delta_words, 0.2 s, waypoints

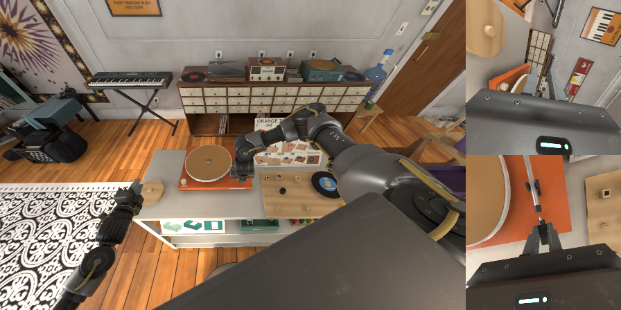R 41 686 443, -1 95 32, 100 0 2, 17. L -405 584 343, -13 25 96, -4 -97 25, 22. Base. Head -24 49. Camera 790, 0 75 66, 100 0 0

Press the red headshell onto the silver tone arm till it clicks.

R left 1 away 3 tipaway 0 close 17 L right 1 B500500500
